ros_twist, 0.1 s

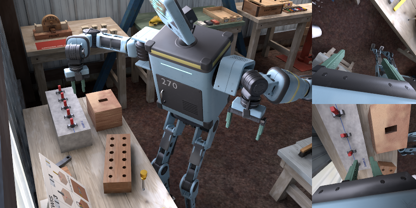R 370 -420 261, 0 1 -100, -87 50 0, 34. L 290 405 361, 0 0 -100, 0 -100 0, 110. Base. Camera 1240 649 1095, -68 -47 -56, -58 81 3

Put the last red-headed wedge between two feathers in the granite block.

finished: true
